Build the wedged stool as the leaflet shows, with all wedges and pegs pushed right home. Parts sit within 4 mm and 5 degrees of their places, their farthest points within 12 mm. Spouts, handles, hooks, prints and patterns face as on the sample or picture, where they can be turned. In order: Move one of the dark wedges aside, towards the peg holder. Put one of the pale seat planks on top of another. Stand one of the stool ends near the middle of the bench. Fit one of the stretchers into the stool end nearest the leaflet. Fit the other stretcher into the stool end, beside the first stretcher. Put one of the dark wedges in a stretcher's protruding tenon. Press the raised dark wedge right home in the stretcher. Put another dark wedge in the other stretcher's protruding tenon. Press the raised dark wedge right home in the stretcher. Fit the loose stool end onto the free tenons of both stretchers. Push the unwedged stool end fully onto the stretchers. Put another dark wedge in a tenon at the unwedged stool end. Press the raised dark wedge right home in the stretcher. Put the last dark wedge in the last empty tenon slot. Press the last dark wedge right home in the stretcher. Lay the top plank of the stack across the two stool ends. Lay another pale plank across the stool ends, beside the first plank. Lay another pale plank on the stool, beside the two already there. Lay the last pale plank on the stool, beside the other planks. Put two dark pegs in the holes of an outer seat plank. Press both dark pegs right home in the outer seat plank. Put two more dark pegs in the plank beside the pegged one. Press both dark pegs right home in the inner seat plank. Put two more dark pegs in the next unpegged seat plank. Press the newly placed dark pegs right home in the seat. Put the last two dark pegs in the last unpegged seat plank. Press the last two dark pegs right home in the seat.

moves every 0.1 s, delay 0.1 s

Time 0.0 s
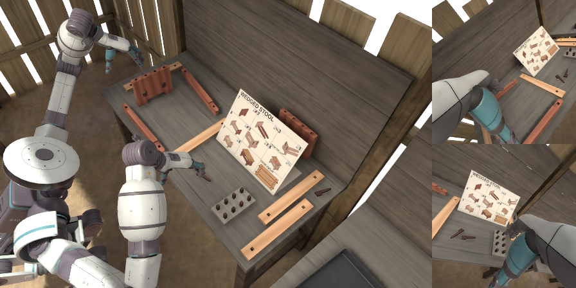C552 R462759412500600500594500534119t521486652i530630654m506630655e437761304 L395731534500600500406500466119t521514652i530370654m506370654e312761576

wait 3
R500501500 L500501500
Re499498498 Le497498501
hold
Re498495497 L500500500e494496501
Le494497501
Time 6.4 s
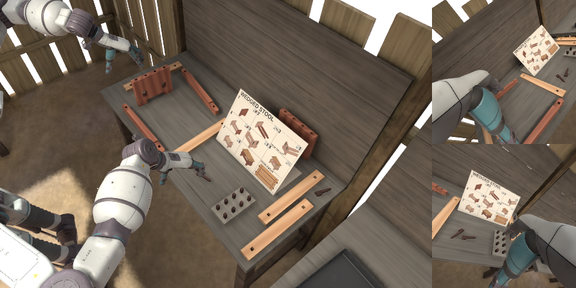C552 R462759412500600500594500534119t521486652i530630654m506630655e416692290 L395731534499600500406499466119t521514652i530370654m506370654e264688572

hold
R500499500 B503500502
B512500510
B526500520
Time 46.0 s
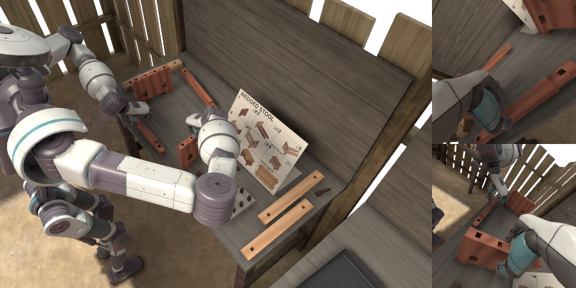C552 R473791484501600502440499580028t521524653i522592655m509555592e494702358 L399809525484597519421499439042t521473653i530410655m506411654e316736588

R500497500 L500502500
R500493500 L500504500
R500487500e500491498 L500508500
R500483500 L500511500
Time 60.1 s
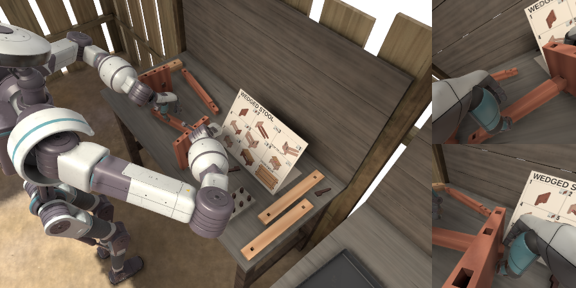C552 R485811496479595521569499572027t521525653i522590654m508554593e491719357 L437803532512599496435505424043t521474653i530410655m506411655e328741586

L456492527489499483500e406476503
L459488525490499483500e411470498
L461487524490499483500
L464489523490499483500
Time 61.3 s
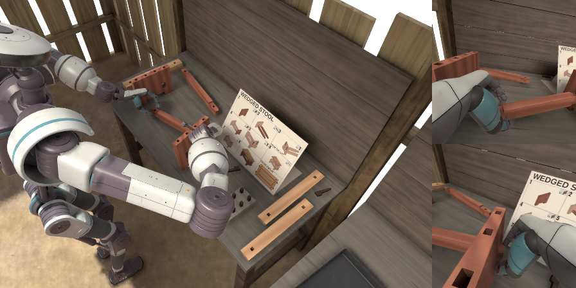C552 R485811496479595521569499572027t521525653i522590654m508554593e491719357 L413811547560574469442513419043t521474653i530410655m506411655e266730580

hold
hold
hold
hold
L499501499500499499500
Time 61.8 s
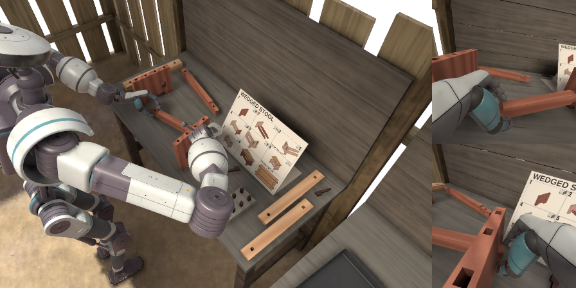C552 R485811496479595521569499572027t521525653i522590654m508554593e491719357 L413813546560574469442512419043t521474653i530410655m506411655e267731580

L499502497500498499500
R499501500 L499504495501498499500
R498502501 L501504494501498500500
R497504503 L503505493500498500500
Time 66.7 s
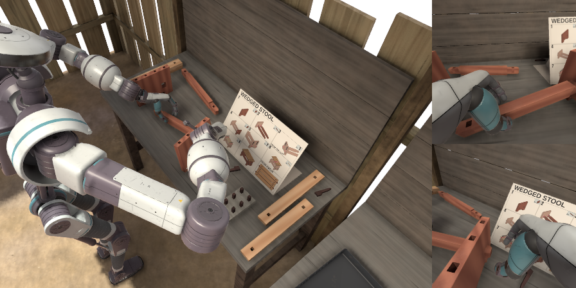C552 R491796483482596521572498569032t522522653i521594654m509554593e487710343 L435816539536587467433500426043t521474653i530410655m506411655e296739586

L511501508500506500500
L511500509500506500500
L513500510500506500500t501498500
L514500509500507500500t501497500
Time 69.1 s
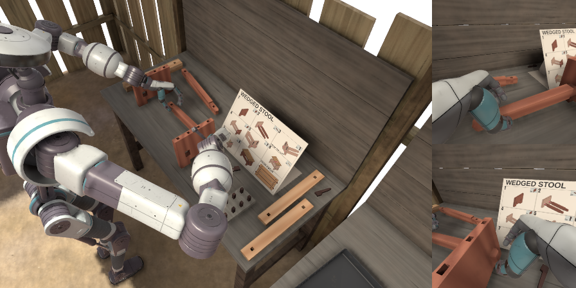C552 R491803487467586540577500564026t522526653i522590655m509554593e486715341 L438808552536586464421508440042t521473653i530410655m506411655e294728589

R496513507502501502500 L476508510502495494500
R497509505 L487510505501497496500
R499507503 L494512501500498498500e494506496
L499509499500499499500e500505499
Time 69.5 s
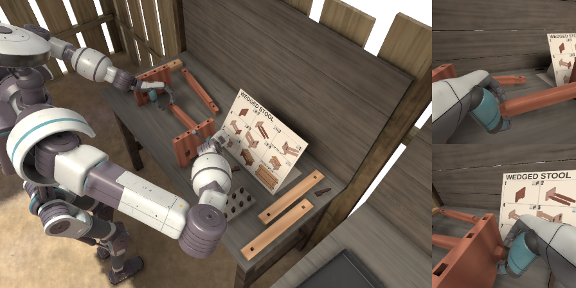C552 R489808490465583543578500563025t522526653i522590654m509554593e485720343 L429811556545584469426515435042t521473653i530410655m506411655e281731585

R500501500 L501507499e502504499
L500505499e502503499
hold
hold
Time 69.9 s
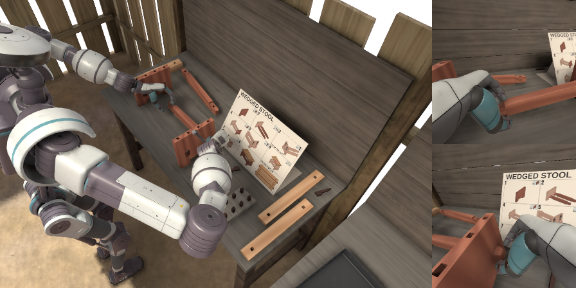C552 R490808490465583543578500563026t522526653i522590654m509554593e485720344 L430813556546583469426516435042t521473653i530410655m506411655e281733585

hold
hold
hold
R499501501 L502501499
R498502503 L503502499
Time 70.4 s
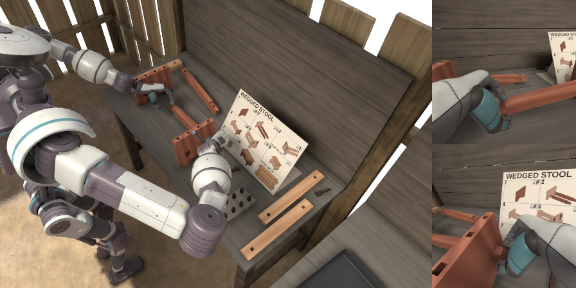C552 R489808490465583543578500563026t522526653i522590654m509554593e485720344 L430813556545583469426516435042t521473653i530410655m506411655e281733585

R497504505 L505504498500501500500
R496504505 L506505497
R496504504 L507504494
R497503504 L507503492
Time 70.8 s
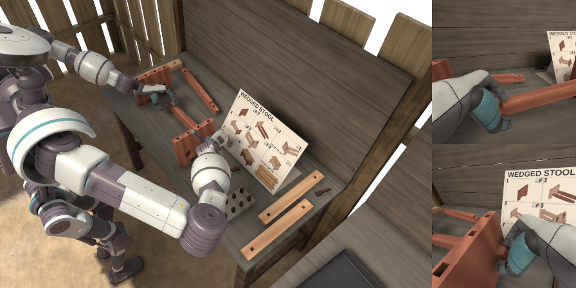C552 R488809491465584543578500563025t522526653i522590654m509554593e486722345 L432814555545583469426516435042t521473653i530410655m506411654e283734585

R496503504i500501501 L507503489
R495504505 L509502487i500501500
R494505508 L511502484m502498502
R491507511i499504501 L513503482498503500500m502498502
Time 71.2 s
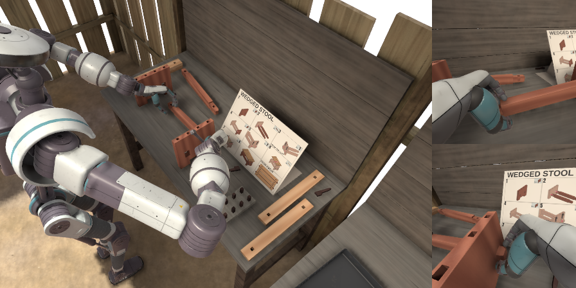C552 R489810491467584543579500561024t521526653i522587654m509554593e485723345 L433814553546584471427517434042t521473653i530411655m503412653e285736584

R488509514i499506501 L514504480
R486511516501497502500i499507501 L515505479m503498503
R485511517i499508502 L516506478m505497504e516508501
R485512517i499509502 L516507478m506498504
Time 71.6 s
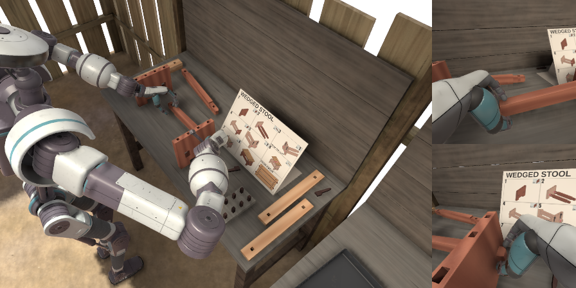C552 R489810491469584544580498559024t519526653i523586653m509554593e485725345 L434814552545585474429517432042t521473653i530410655m501411652e286738584

Rt503500501i498510503 Lm507498505
Rt504499501i499511503 Li500501499m508498505
R485512518i499512503 Li500502499m509498505
R485512518t505499501i498513502 Lm510499505
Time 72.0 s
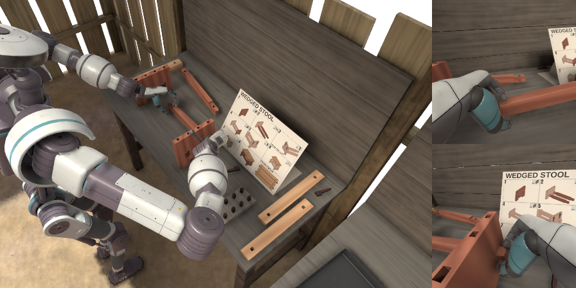C552 R489810491470584544581498559024t519526653i522587655m509554593e484726345 L434814552546585475430518431043t521473653i530410654m501410653e287738584

Ri499512501
R485509517t506499501 L515506480i499501500m510499505
R487508516t507498500 L514506481
R489507515t508498500i499510501 L512505484m510498505
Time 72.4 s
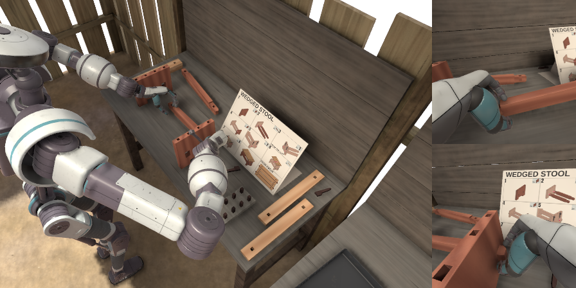C552 R489810491470585544581498559025t518527653i522590655m509554593e485726345 L434814553545586475430517431042t521473653i530411654m503411654e287738584

R491505513t508497500 L510504487m510498505
R492504510t509497501e506495510 L508504488i500501501m510498504
R494502508t509496501 L506504487i500500501
R494501507t510496501 L504503485
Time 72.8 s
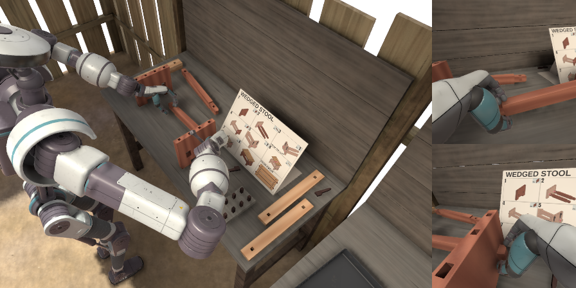C552 R489810491469584544580499560025t519528653i521592655m509554593e485725345 L433814554545585474428517432041t521473653i530412655m508412656e286737585

R494501507i500507500 L503503483m506497502
Rt510495501i500506500 L503503481m505498502
Ri500505500 L504502480i500501499m504499501
Rt506500500i501499499 L503502488m501500500
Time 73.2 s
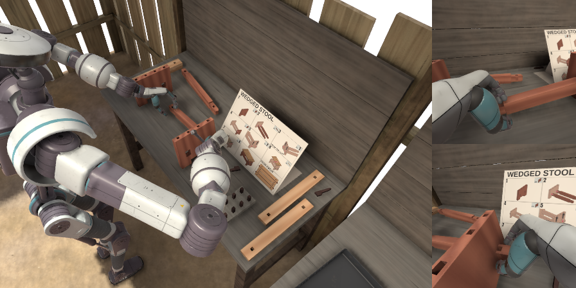C552 R489810492467584543579499562029t521526653i521597655m509554593e486723345 L433814550545584471427516434043t521473653i530411655m512409657e285737584

Rt502515497i502483497m500500497 L504502487m500500499
Rt503530492i505467493m500499496 L506501486
R493502506t505545483i508452484m500499496 L508500485i500499500m500501499
R492502507m500500496 L509500484
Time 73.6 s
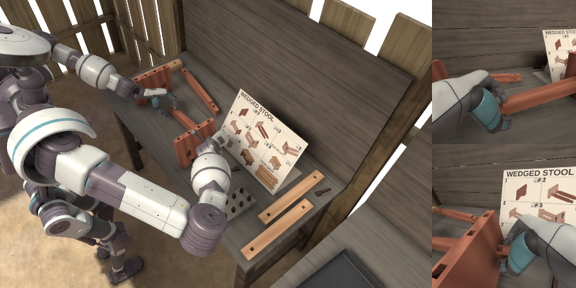C552 R489810491467584543579500561010t521537651i523582653m509553590e486723345 L433814548545584471427516434042t521473653i530412654m509411655e286738584

R491502509t504531488i505470488m500500496 L510500485i500499501
R488501511t502524492i502475492m500500496 L509500486i500499501m502497502
Rt503517495i502482495m500500496 L508500486m502496502
R487503510t504510498i502488498m500500496 Lm503496502
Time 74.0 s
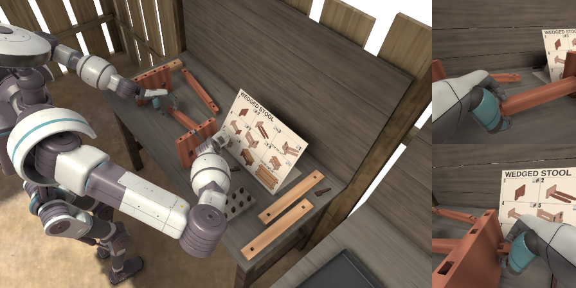C552 R490810491468584543580499560006t520541651i523581653m509554585e485723345 L434814547545585471427516433041t521473653i530411655m506413654e287739584

Rt503503500i501494499m500500496 L508501487m503496502
Rt503496502i500501501m500500496 Lm504496502
Rt502491502i499506501m500501497 Lm504496502
Rm500501502 Li500501500m504496503
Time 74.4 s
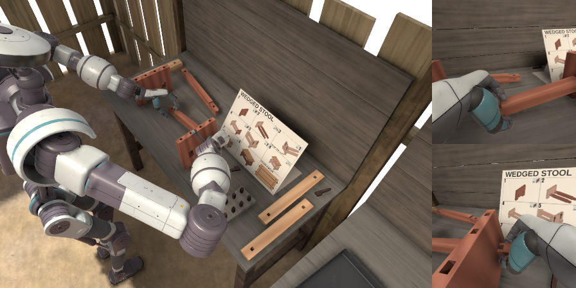C552 R490810491468584543580500560007t519540651i523582653m509554579e485723345 L435814547545585472428516433043t521473653i530409655m505411654e287739584

Rm500501506 Li500502500m505496503
Rm500500508
Rm500500506
Rm500500504 Li500502499
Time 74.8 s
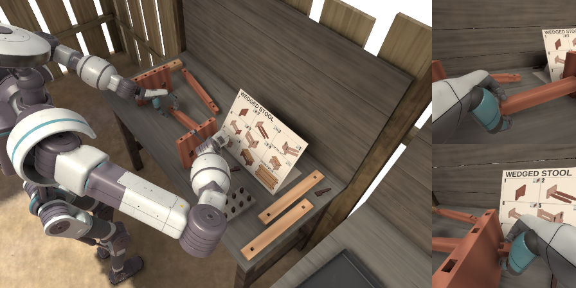C552 R490810491468584543580500560012t518537652i523584653m509554586e485723345 L435814547545585472428516433043t521473653i530410655m505410654e287740584

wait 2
Rm500500502 Lm506498502
Li500499500
Lm506499502
hold
Li500499501
R487504510 L507501488m505500503
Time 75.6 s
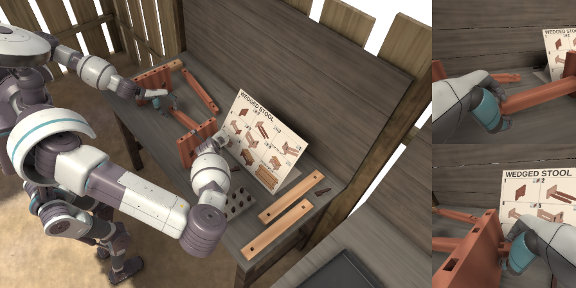C552 R490810491468584543580500560012t517537651i523585653m509554590e486723345 L435814547545585472428516433042t521473653i530411654m506409654e287740584

R486504510501498502500 L507501490497507498500e507497502
R484504511501500502500 L508501492497508498500
R482504511502500502500 L508501493498508499500m505499502
R481504511502500501500 L507501493498508499500
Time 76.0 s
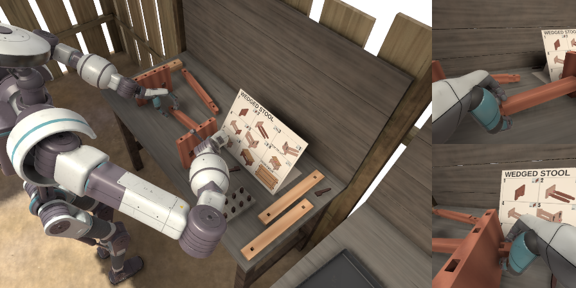C552 R489810491469584544581500558012t516538651i522587653m509554590e485724345 L435814548544585470426516435041t521473653i530410655m506413655e288738585

R482504511 L507501493
R483504511501499502500 L507501493497506498500m504494502
Rt506492503 L507501493i500499499
R489504508501498502500t507488503i500502501m500500501 L506500494499504499500m503492503
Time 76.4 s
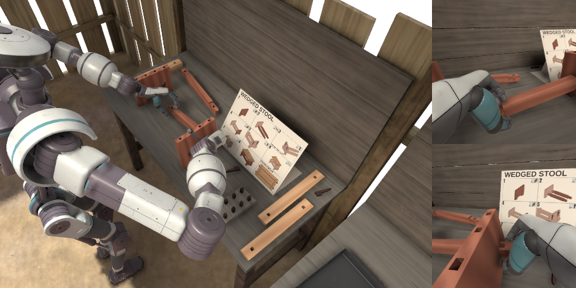C552 R487810491471584545583499555012t515539651i522589654m509554590e484726344 L435814549543584469424516437040t521473653i530412655m507415654e287736585

R493502504501499501500t506484503i499504501m500500502 L504499496499502500500i500499500m503491503
R498499500t506483502i499505501m500500502 L501497501500501500500m503490503
R502492496501500500500t508484502i499506500 L497492507
R505481493t509488501 L492484512500501499500
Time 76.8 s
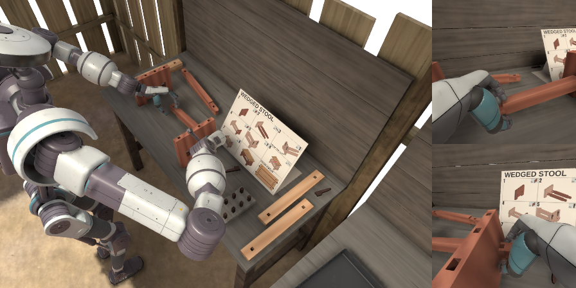C552 R487809491471584545583499555026t517527653i522593655m509554592e484726344 L434814551543585469424516437044t521473653i530410654m509407656e287735585

R505476492t506492501i500501500 L489480513m498501499
R503478495t501500500 L491482510500500500500m496505498
R501487497t498503500i500499500e501489497 L495488507m497505498
R501494500
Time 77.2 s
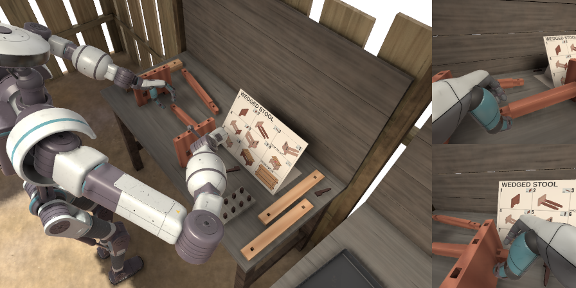C552 R489800489471584546584499555036t524518654i521595655m509554592e483721340 L431806555543585470424516437044t521473653i530410654m507408655e282729586

Rt498502500
hold
hold
R496497496t500503500i500497500 L503499503501500501500
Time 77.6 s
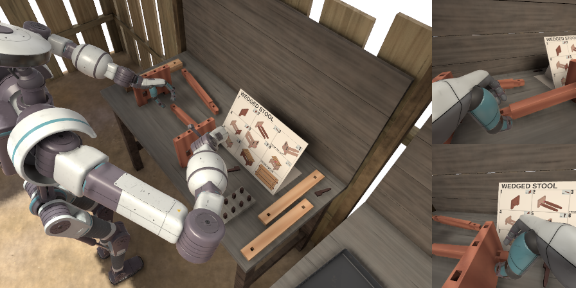C552 R489799489471584546583499555033t521521654i521594655m509554592e484720340 L431805556543585469424516438043t521473653i530410654m506410655e281728586

R491494491500499500500t500505499i500495499 L509499508502501503500
R484491484499498500500t501522496i503479496m500500498 L517500515504501505500e521492508
R478492478499497501500t500502500i500499500m500500501 L523501521505501507500
R472498473499497501500t501511498i501490499m500500499 L530499527507502509500
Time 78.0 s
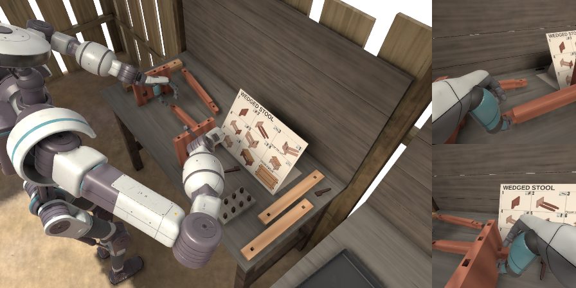C552 R484796484470584545582499557013t522534652i523581653m509554591e482718336 L436805561538588472422515439043t521473653i530410654m506410655e286727588

R469506471499497500500t500491502i499509502m500500501 L534499531508503510500
R471516476499497500500 L537499534509503511500e549485509
R475523483499497501500i499508501 L538500535509502512500e552484507
R482523492500498501500t499497500 L539500535509502511500e552485504
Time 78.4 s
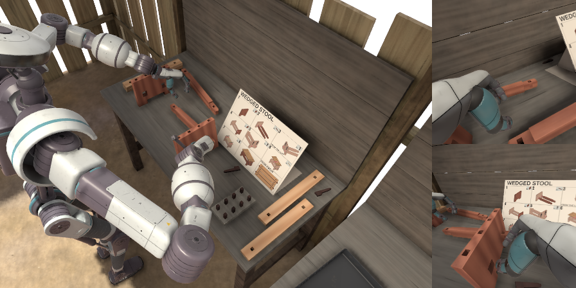C552 R472800473469585542580500560023t522528653i522589655m509554592e477716326 L449805575524595482418510444043t521473653i530410654m506410655e304722592

R488519499 L537501534509503511500e551487501
R493513503 L535501532509503511500e549489499
R496508503 L531502529508502510500e546492497
L524506522507501507500e537496495
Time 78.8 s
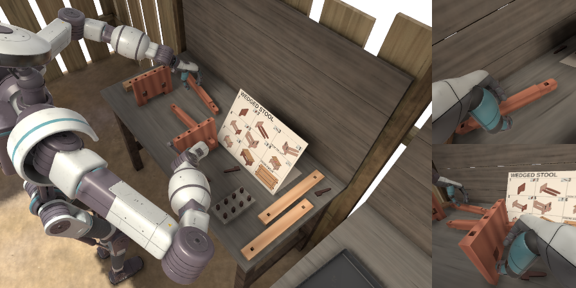C552 R467807472467585542579500561026t521526653i522590655m509554592e476720326 L464806590507599493414502448043t521473653i530410654m506410655e326716593

L518506516506501505500
R500500500 L510506509
L503507504
hold
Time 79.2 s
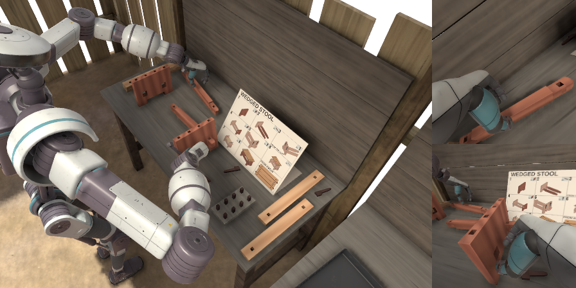C552 R467808472467585542579500561026t521526653i522590655m509554592e476721327 L471809596500600499414499449043t521473653i530410654m506410655e338715591

hold
hold
hold
L501502500
L500505500
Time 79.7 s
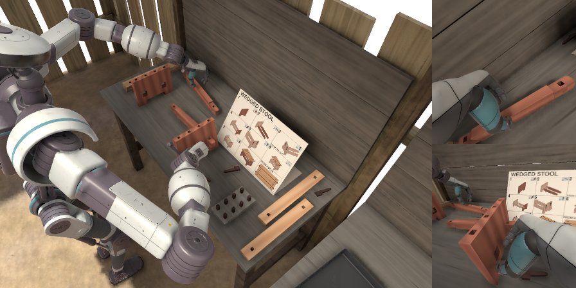C552 R467808472467585542579500561026t521526653i522590655m509554592e476721327 L471809596501600499414500449043t521473653i530410654m506410655e338715591

L500509500
L500512500
L500514500
L500515500
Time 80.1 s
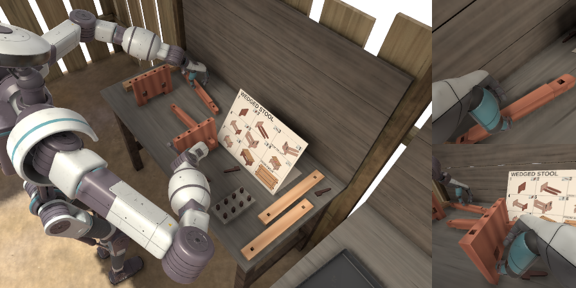C552 R467808472467585542579500561026t521526653i522590655m509554592e476721327 L471812596501600499414500449043t521473653i530410654m506410655e339717591

L500514500501500501500
L500513500
L500510499e503502499
L500506499
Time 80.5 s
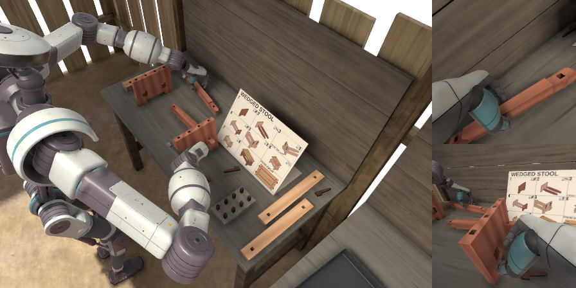C552 R467808472467585542579500561026t521526653i522590655m509554592e476721327 L471818596500600500414500449043t521473653i530410654m506410655e341720590

L501502500
L500501500
Lt500497500i500503500m500504500
Lt500493500i500507500m500507500
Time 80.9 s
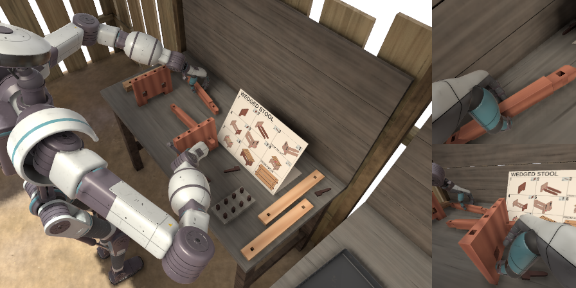C552 R467808472467585542579500561026t521526653i522590655m509554592e476721327 L471820596500600500414500449043t521473653i530410654m506410655e341721590

Lt500491500i500509500m500509500
Lt500489500i500510500m499510500
Lt500496500i500505500m499505500
Lt500503500i500505500m500505500
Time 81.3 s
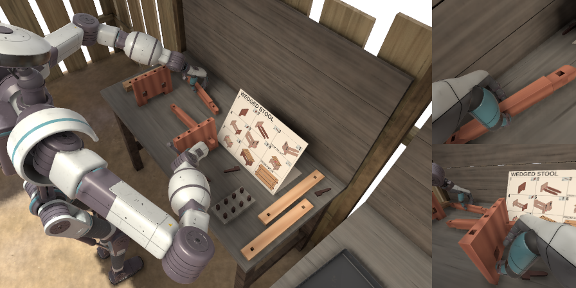C552 R467808472467585542579500561026t521526653i522590655m509554592e476721327 L471820596500600500414500449025t521465654i530420655m506420655e341721590

Lt502481494i500512496m501507497
Lt505461484i499524490m501512494
Lt507447473i499531485m501516492
hold
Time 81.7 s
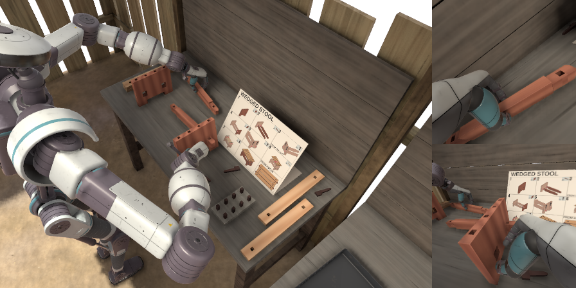C552 R467808472467585542579500561026t521526653i522590655m509554592e476721327 L471820596500600500414500449020t521464653i530424654m506423654e341721590

Lt507449474i500532485m500517492
Lt507450475
hold
Lt507453478i502531487m502516493
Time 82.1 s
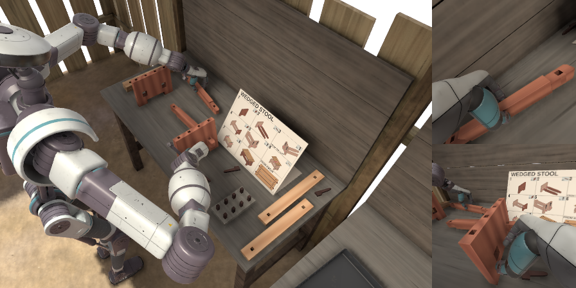C552 R467808472467585542579500561026t521526653i522590655m509554592e476721327 L471820596500600500414500449019t521462652i527423654m505423654e341721590

Lt507455479i502529487m502515493
L500498500t506458482i503527489m502514494
L500495500t506460483m501513494
L499489499i504526489
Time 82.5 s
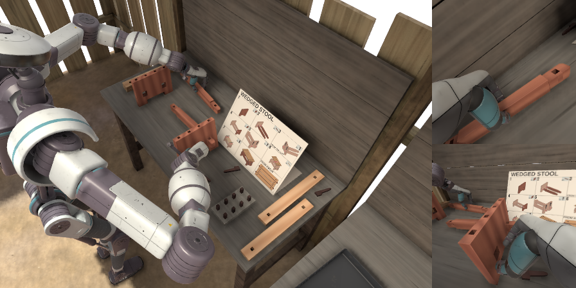C552 R467808472467585542579500561026t521526653i522590655m509554592e476721327 L471820596500600500414500449019t521462653i525423654m506423654e341721590

L498482497t505461484
L496472493i501525490
L493464490499499500500e487481506
L490457486e484478507
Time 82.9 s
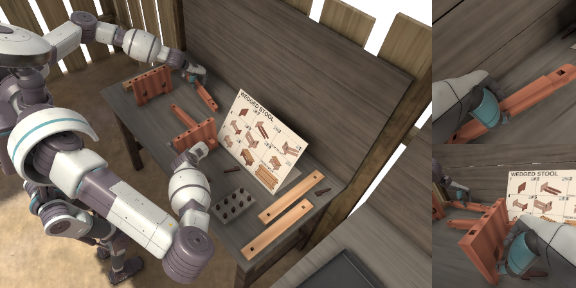C552 R467808473467585542579500561026t521526653i522590655m509554592e476721327 L470813595500600500414500449019t522463653i530423654m506423654e339718591

L487454482499499500500t504460483e482478507
L486453480499499500500e481478506
L486451480499499499500t504458482i499526489m500514494e482478505
L486450480498499500500e483478504
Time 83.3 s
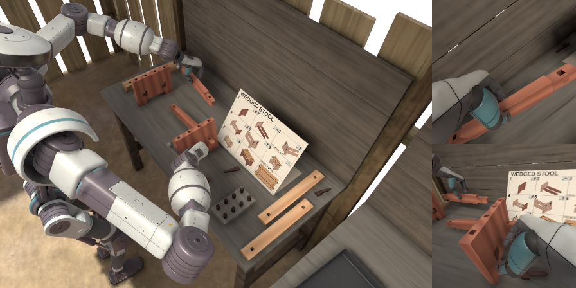C552 R467808473467585542579500561026t521526653i522590655m509554592e476721327 L465795588501600499415500448019t521463653i530423654m506422654e331709594

L486452480498499500500e485479504
L487451480e486479503
L486452480499499500500e487480502
L486450480498499500500e488479501
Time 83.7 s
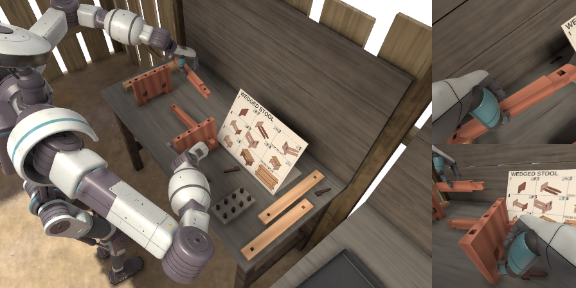C552 R467808472467585542579501561026t521526653i522590655m509554592e476721327 L459774579502600497415501447019t521463653i531424654m506422654e324700595

L485453479e489480501
L483458476498499500500e490483500
L481466472498498500500e489486500
L478476467498498500500e489490500
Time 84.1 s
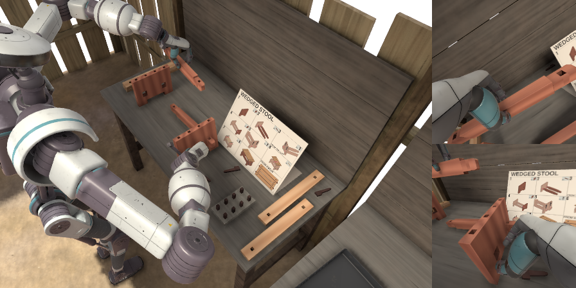C552 R467808472467585542579500561026t521526653i522590655m509554592e476721327 L453755570503600496416500445019t521463653i531424654m506422654e318692596

L474487462498498500500e490495500
L471494458498498499500e489498500
L470497456498498499500e491499500
L470501457497498500500e494501500
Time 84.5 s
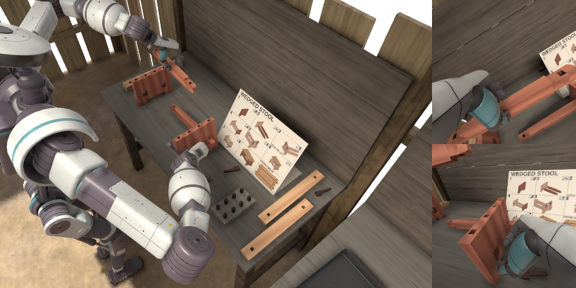C552 R467808472467585542579500561026t521526653i522590655m509554592e476721327 L442748554505600494418500443019t521463653i531424654m506422654e313690596

L472504459497498500500e497503500
L475511464498498500500e500506500
L480521471e502510501
L486534479498499500500e504516500
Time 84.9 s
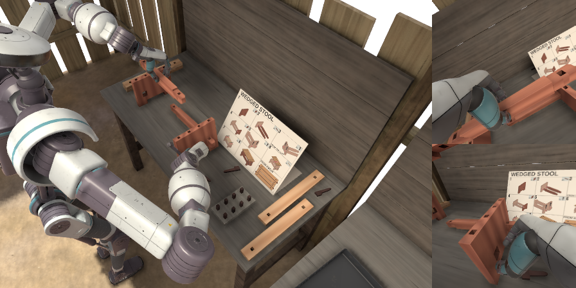C552 R467807472467585542579500561026t521526653i522590655m509554592e476721327 L430750537507599491420500440019t521463653i531424654m506422654e311691596

L492543488e504522499
L495549493t505459482e504525499
L496552495e504527498
L496553494e504529498
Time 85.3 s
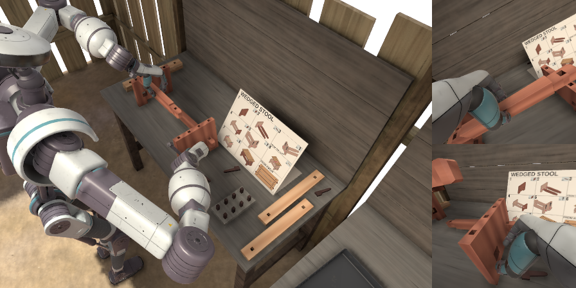C552 R467807473467585542579500561026t521526653i522590655m509554592e476721327 L426767530507599490421499439019t521463653i531424654m506422654e313700596

L497551494e504528497
L496552494e504528496
L497551495e504528496
L497548495499499500500e505527495
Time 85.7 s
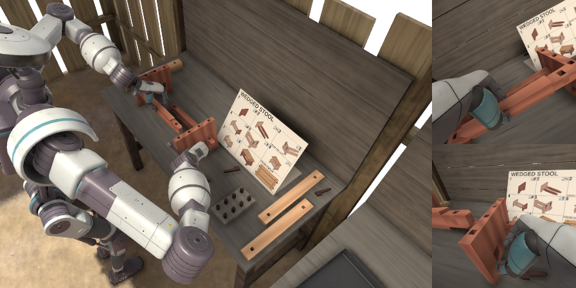C552 R467807472467585542579500561026t521526653i522590655m509554592e476721327 L424790528507599489421499439019t521463653i531424654m506422654e315712594

L499543494e506525495
L502533494e507519495
L502527494e507515496
L502517495500500499500e506511497
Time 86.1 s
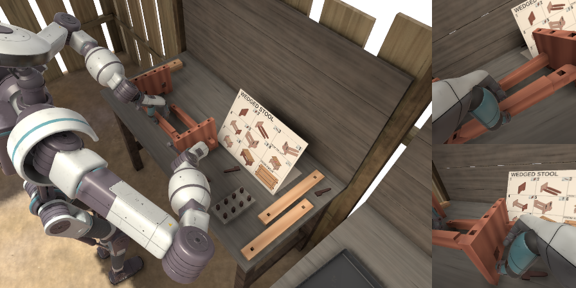C552 R467808473467585542579500561026t521526653i522590655m509554592e476721327 L424809526507599488421498439019t521463653i531424654m506422654e318723592

L502510497e504507499
L501504499e502503499
hold
L500499500
